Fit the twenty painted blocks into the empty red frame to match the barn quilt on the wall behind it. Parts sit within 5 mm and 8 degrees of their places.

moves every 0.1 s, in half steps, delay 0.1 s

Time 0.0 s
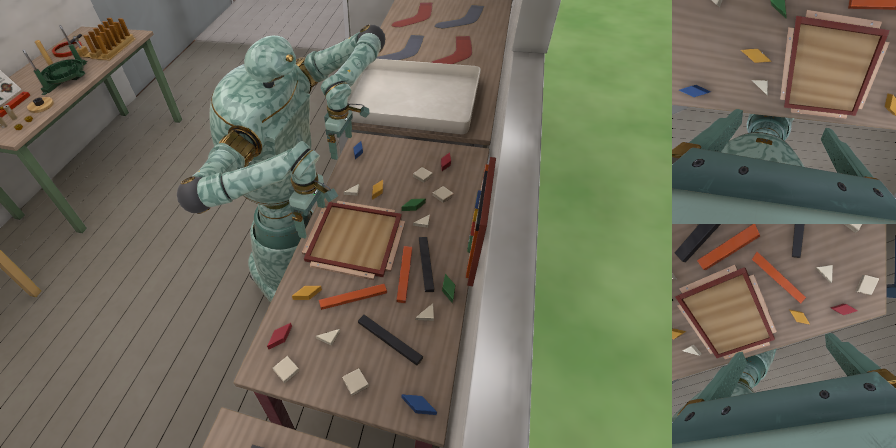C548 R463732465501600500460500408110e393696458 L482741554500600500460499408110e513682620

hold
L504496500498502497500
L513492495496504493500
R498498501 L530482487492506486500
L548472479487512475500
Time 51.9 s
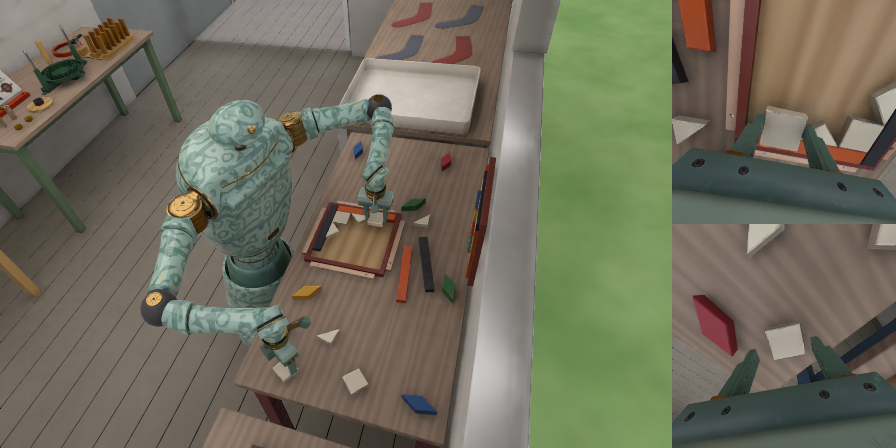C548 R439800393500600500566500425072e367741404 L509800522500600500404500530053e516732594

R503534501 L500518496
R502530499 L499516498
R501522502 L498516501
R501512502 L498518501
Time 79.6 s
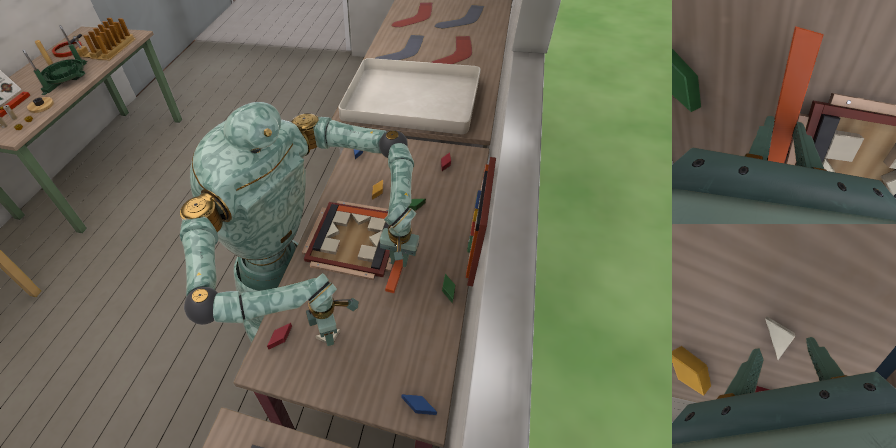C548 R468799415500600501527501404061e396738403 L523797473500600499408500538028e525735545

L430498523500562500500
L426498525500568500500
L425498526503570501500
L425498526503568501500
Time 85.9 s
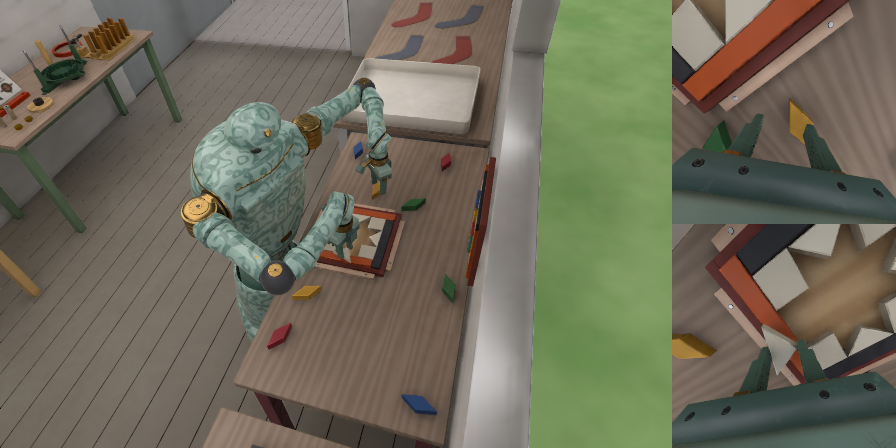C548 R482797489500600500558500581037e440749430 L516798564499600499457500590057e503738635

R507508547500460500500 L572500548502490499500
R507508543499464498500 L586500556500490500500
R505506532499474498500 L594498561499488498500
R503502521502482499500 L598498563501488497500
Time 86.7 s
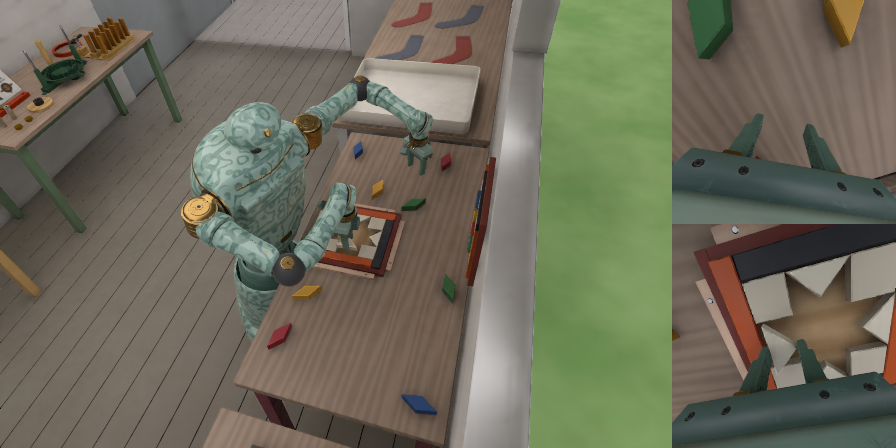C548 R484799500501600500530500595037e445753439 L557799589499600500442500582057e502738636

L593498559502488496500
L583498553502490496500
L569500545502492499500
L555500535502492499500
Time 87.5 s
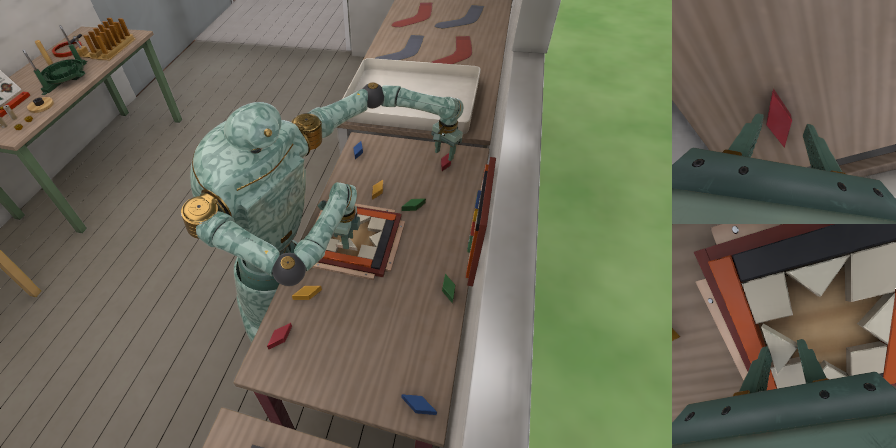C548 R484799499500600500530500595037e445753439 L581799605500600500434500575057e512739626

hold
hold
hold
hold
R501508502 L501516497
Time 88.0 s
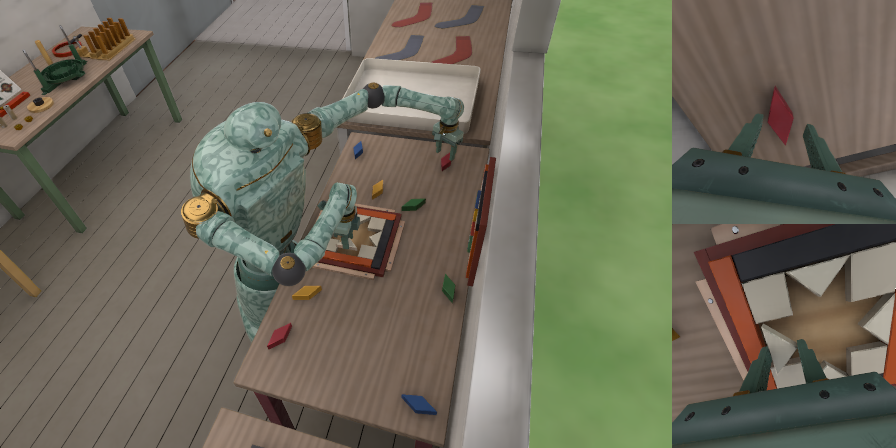C548 R484799499500600500530500595037e445753439 L582799605500600500434500575057e512739626

R501514502 L503534494499500498500
R501518502502500499500 L503532494
R500518500 L499518498
R498516501 L498506501
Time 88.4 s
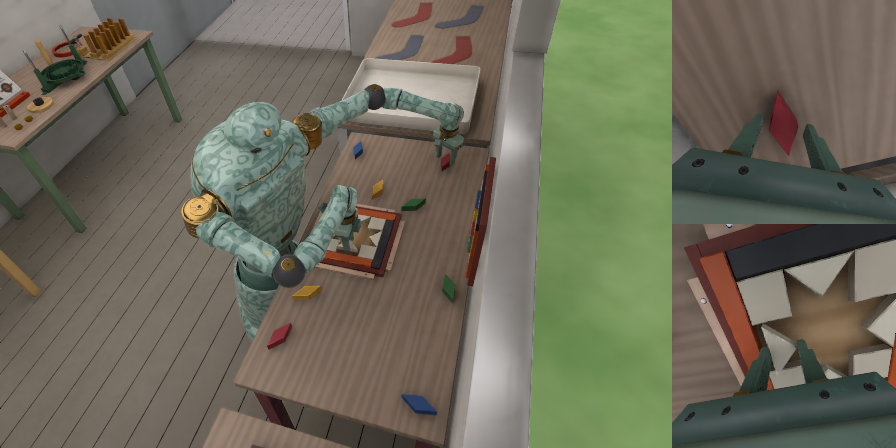C548 R484803500501600500530500595037e444756439 L582805604501600500434500575057e513740625

R498516501e496520505
R498512501
R500506500
R500502500
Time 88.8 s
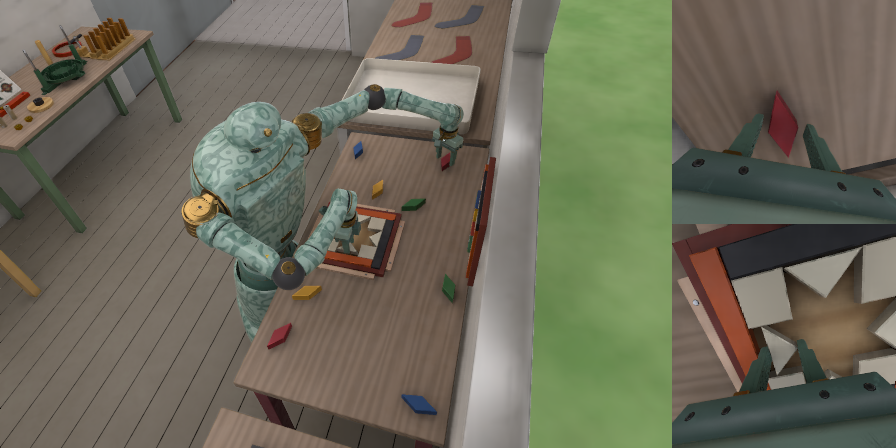C548 R484806500501600500530499595037e443759440 L582806604501600500434500575057e513740625

hold
hold
R498500501500500500510 L499500498500500500475
R498500501500500500509
R500500500 L498498501
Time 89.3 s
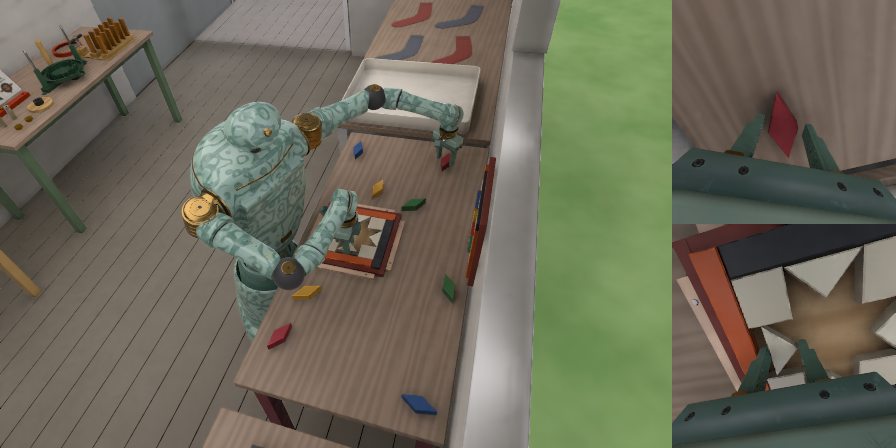C548 R484806500500600500530500595047e443759440 L582806604501600500434501575039e513740625

hold
R500490500
R497476499 L500498500500500500494
R501470506
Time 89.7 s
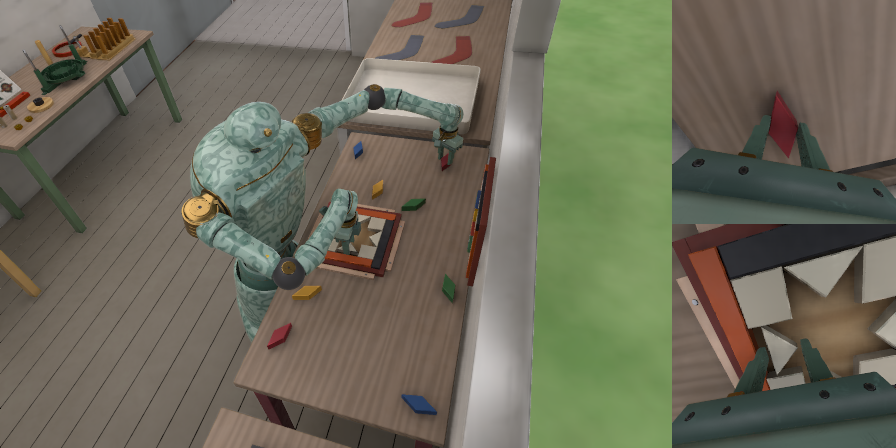C548 R484805500500600500530500595046e444759440 L582806604501600500434500575037e513740625

R506474518
R510484536
R515492554
R517502555
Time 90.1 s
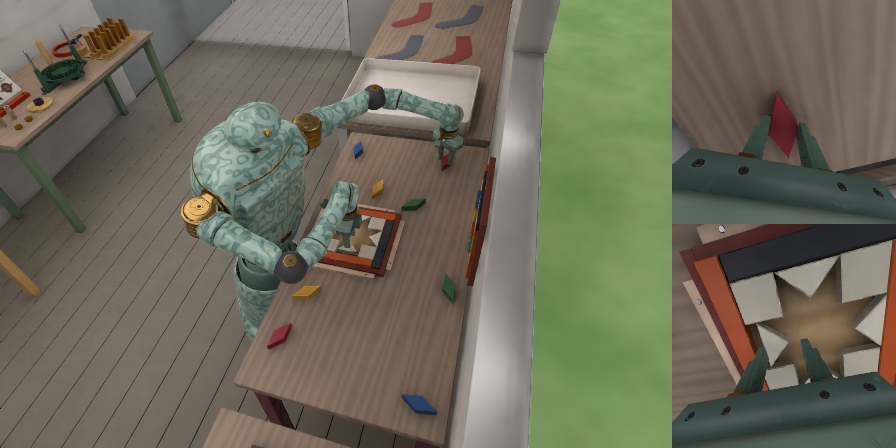C548 R486800505500600500530500595046e448754446 L582806604501600500434500575037e513740625

R513510546
R507520528
R502528511
R497524499 L497492499
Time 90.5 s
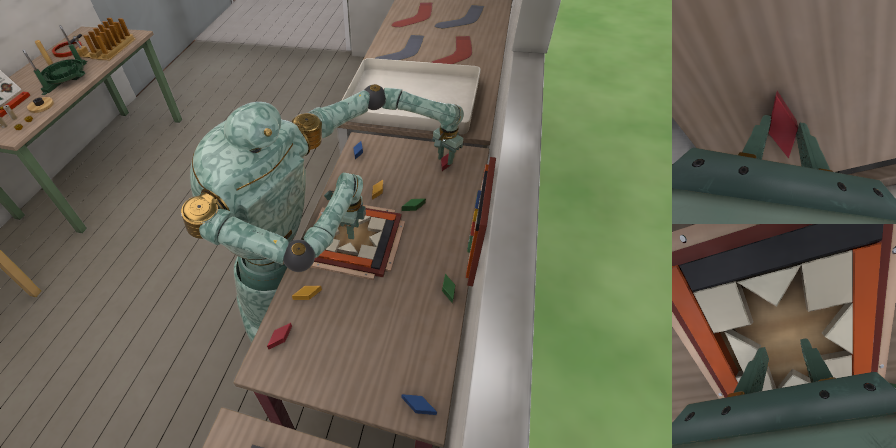C548 R489803514500600500530500595046e450757452 L582806604501600500434500575037e513740625

R495512491 L497478499
R495502487 L495464496500498500500
R494500482e492510486 L488454488
R494500482 L478454474500496500500
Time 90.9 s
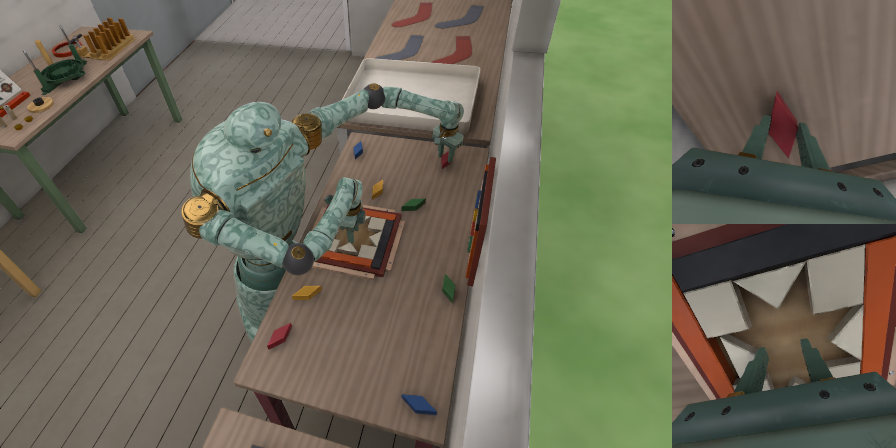C548 R488806512500600500530500595046e449759450 L581800603501600500433501574037e512739626

R494498485 L463464457500494500500
R496498489 L446476441500492500500
R498498492 L433490426498488501500
R498500497 L424498415499488503500
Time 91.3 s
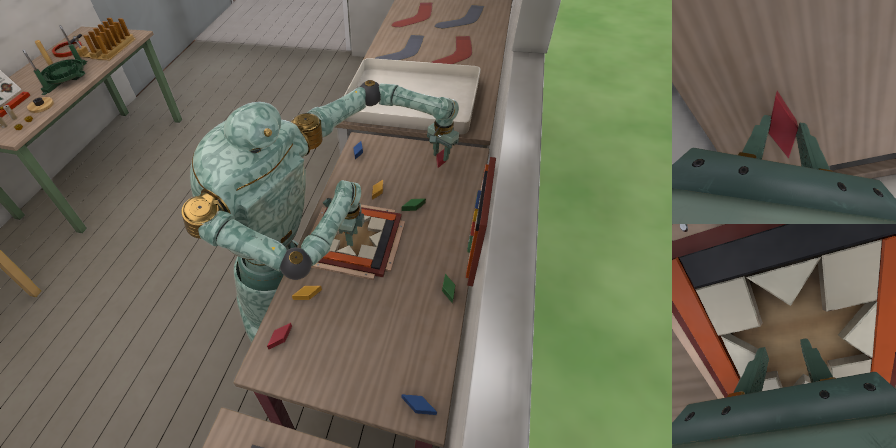C548 R487806509500600500530500595046e448759448 L574794595502600500430501571037e509738629

L420500408499488503500
R498498501 L417500407499486503500
R500494504 L417500407498486501500
R500486500500502500500 L416500406498486501500
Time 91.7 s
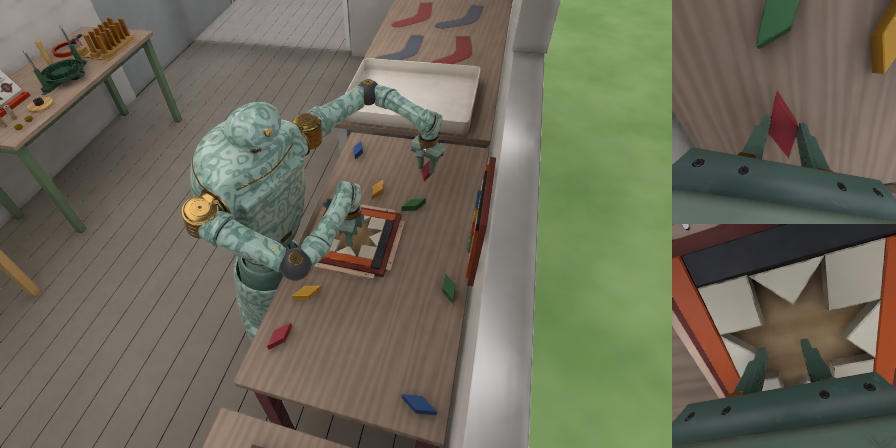C548 R487806509500600500530500595046e448759448 L555794573501600500422501563037e509738629

R499476487500508500500 L416500406499486503500
R500472465500518500500 L416500406499486503500e535496461
R499476443500530500500 L416500406499486503500e541492448
R499482419500540500500 L418498405500486500500
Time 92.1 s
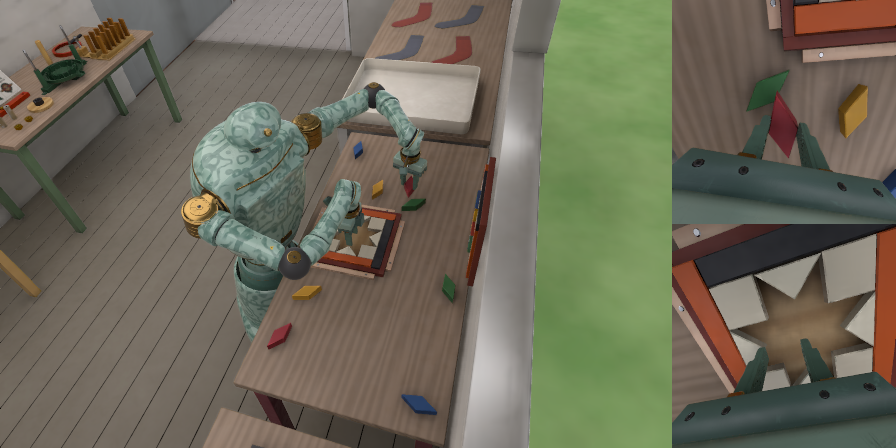C548 R487802505500600500537500593046e447755445 L539794555501600500417501556037e514738624

R498492399500550500500 L418500405500486500500
R499498384500558500500 L416500406499486503500
R499500380500562500500 L416500406499486503500
R499500377500564500500 L416500406498488501500
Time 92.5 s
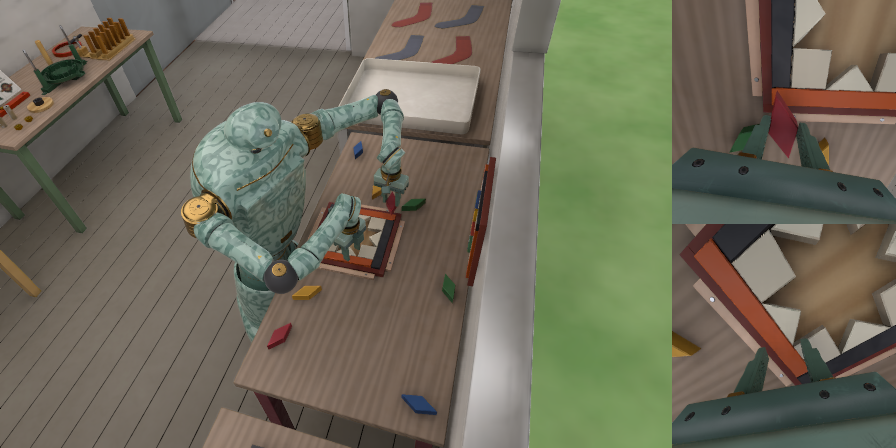C548 R487800481501600500572499569046e435750426 L519794533500600501411500545037e526737601

R498500375498562501500e441492444 L416500406498488501500
R498498375498562501500e444494452 L419500411498486501500
R498498375498564501500 L426500418500488500500
R498498375500564500500 L437504428500490500500
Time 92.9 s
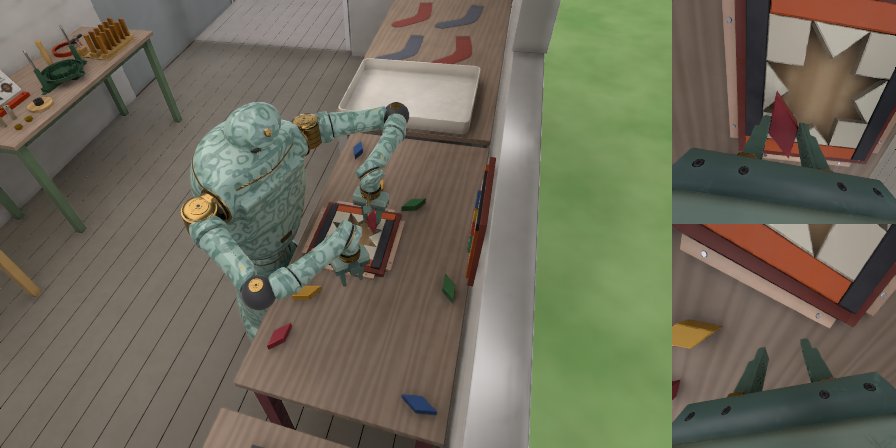C548 R487800457500600500594500533046e426749417 L503794515500600500407500537037e531735582

R498498375499562498500 L448510440498492501500
R499498377497562499500 L463512457498494501500
R499500377498562501500 L475510473498496501500
R498500375498564501500 L484506484498496501500
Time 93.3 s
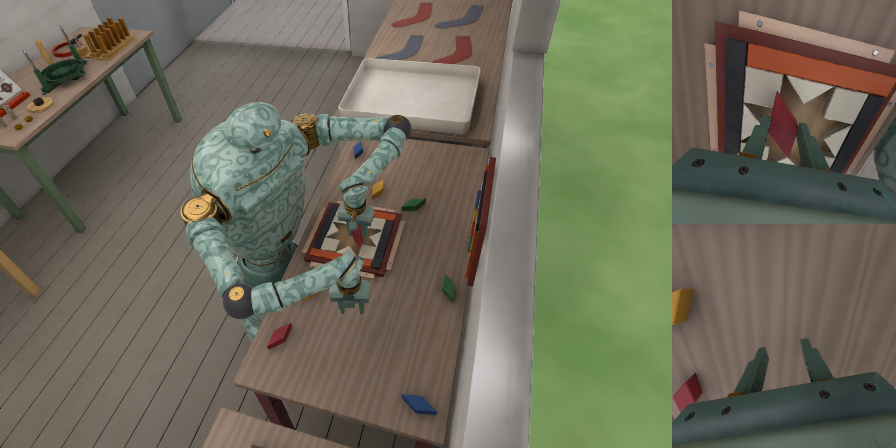C548 R486799429500600500599500485046e416747410 L491796502500600501405500531037e530733563

R498498375497564499500 L492504491
R500498382499560498500 L495500496
R500498391499556498500
R501498407497548499500
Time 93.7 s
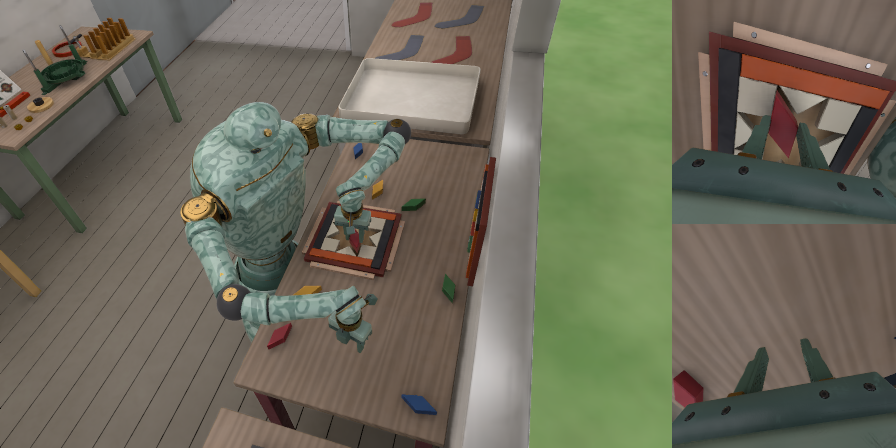C548 R486800399500600501577501437046e415745409 L489797500500600500404500529037e529734559

R500498426497538499500
R501498446497528499500 L501500502
R502498464498518501500
R502498480498510501500
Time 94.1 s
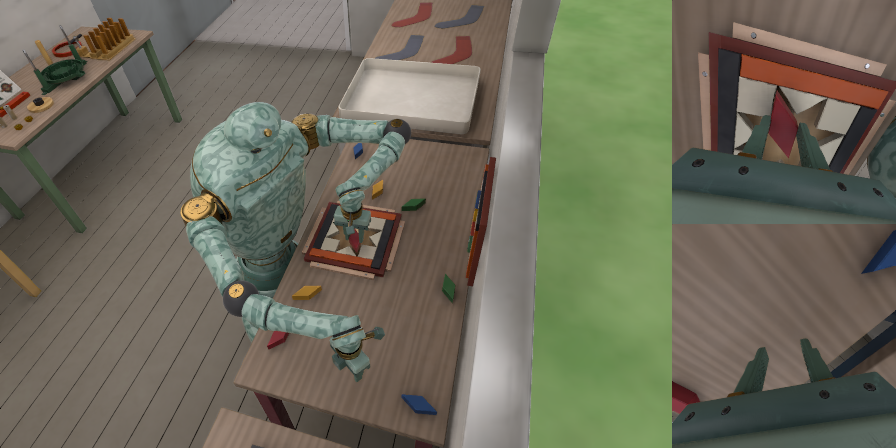C548 R485800384500600501559500419046e418744411 L489797500500600500404500530037e529734559

R501498490499506498500
R500498496
hold
hold
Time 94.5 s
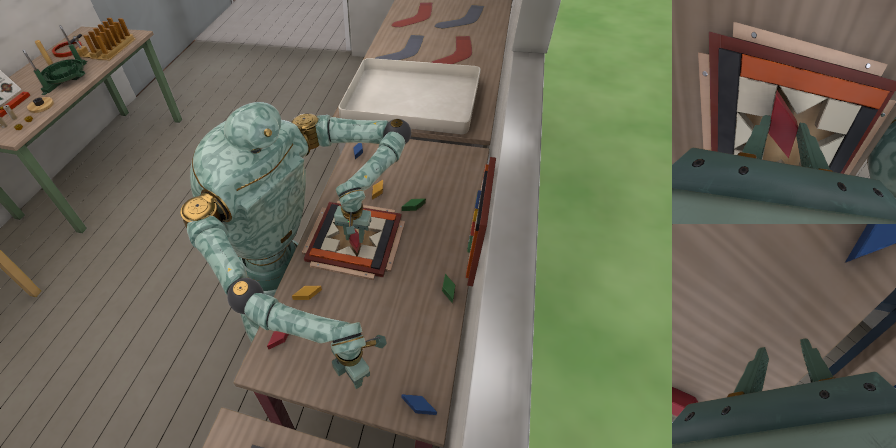C548 R486800381500600500554500416046e420744412 L489797500500600500404500529037e529734560

hold
hold
L499506498
L498514497
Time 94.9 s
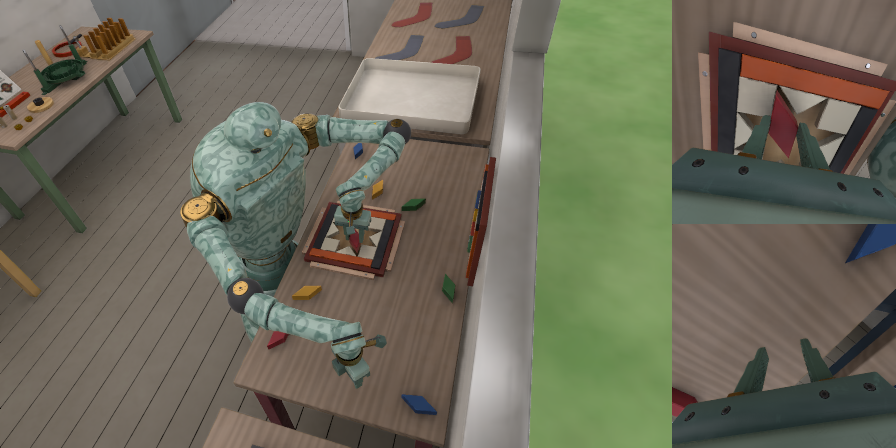C548 R486800381500600500554500416046e420744412 L489797500500600500404500529037e529734560

L496518498
L497518499
L498518501
L500516500
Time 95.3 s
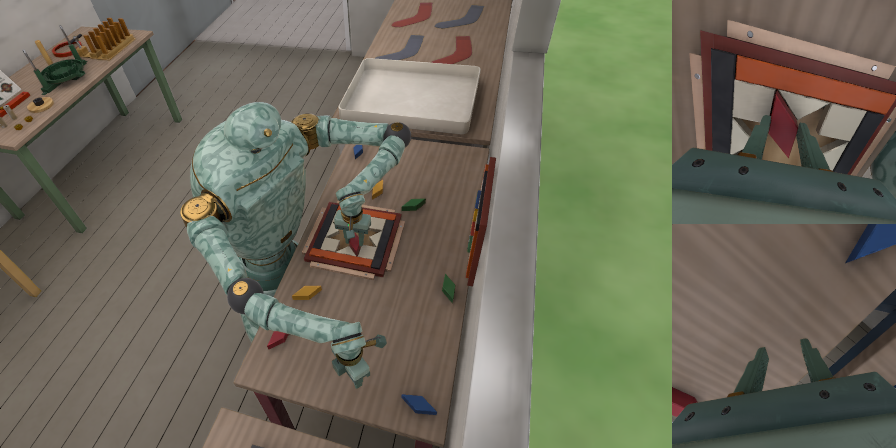C548 R486800381500600500554500416046e420744412 L489801499500600500404500529037e529737559

L500512500
L498508501
hold
hold
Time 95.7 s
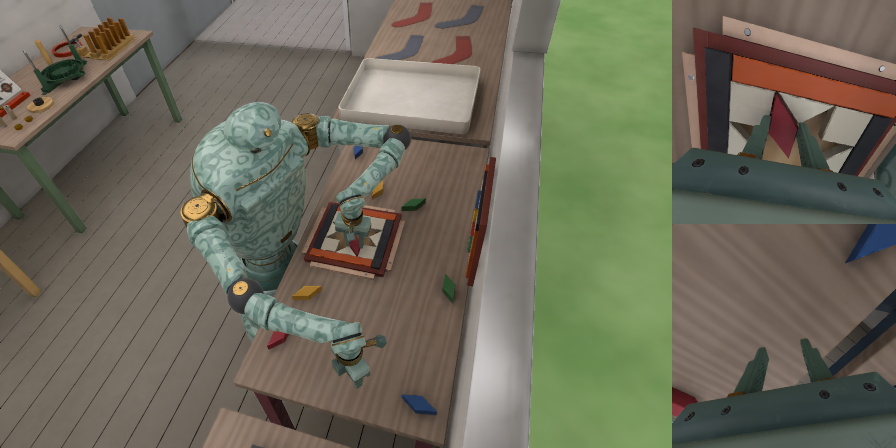C548 R486800381500600500554500416046e420744412 L489804499500600500404500529037e529739558

hold
R500498500500500500510 L500498500500500500519
hold
hold
hold
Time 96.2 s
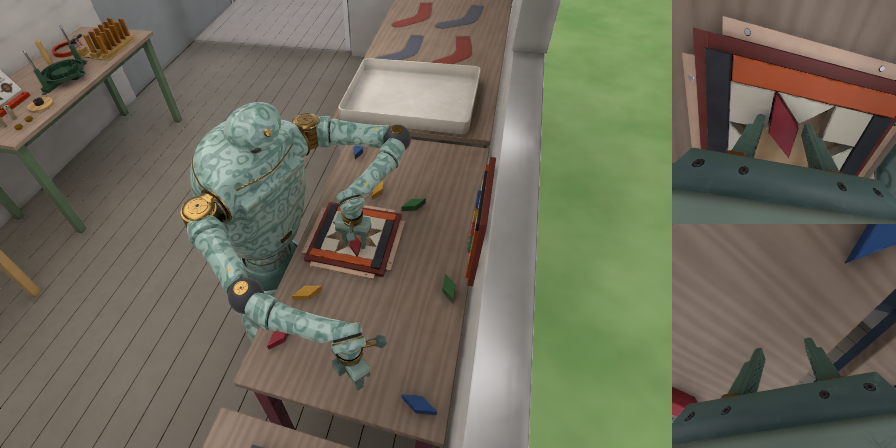C548 R486800381500600500554500416056e420744413 L489804499500600500404500529056e529739558

R494500501 L498492501
R484500505 L498480501
R471498510 L505468501500502500500
R455498515 L515464502500508500500
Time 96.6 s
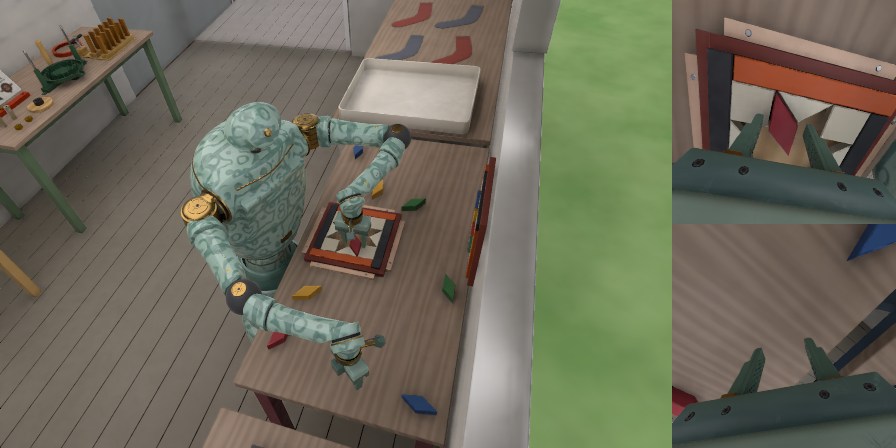C548 R485800381500600500554500416056e418744411 L489802499500600500404500529056e529737559

R454500516 L535472505500516500500
R463500512501500502500 L560486507500526500500
R477500509 L582498509500534500500
R489500504 L599504511500542500500
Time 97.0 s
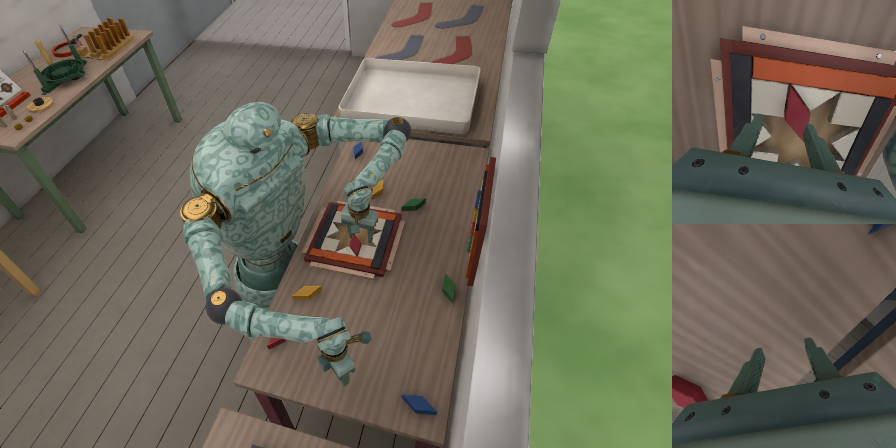C548 R476799384500600500554500416056e406744406 L497796500500600500409500541056e530735564

L597506510500542500500
L580512509500534500500
L560512507501526497500
L540510504501518497500
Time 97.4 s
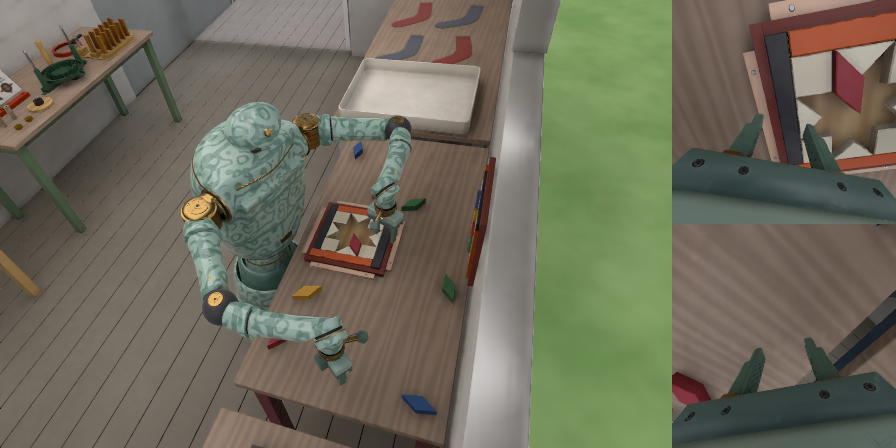C548 R475800384500600500554500416056e405745405 L519798502499600500426499567056e531741573

R498498501 L523506503499510498500
L513502502499504498500
L504500500500502500500
L500500500
